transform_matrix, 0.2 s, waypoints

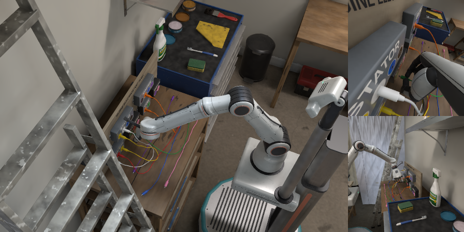R 705 148 74, 36 16 -92, -1 -99 -17, 0, tips 25 57 154, 26 83 156, 9 64 89, -14 61 80, -31 59 72. Base. Camera 177 1174 1737, 20 -58 -79, -92 -38 5
matrix: 0.931 -0.009 0.364 0.705 -0.071 -0.985 0.156 0.148 0.357 -0.171 -0.918 0.074; gripper: 0.000; thumb: 0.025 0.057 0.154; index: 0.026 0.083 0.156; middle: 0.009 0.064 0.089; ring: -0.014 0.061 0.080; little: -0.031 0.059 0.072
base: 0.000 0.000 0.000

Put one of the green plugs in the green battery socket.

matrix: 0.930 -0.008 0.367 0.713 -0.070 -0.985 0.157 0.148 0.361 -0.172 -0.917 0.074; thumb: 0.026 0.069 0.148; index: 0.028 0.073 0.151; ring: -0.014 0.061 0.079; little: -0.030 0.058 0.073
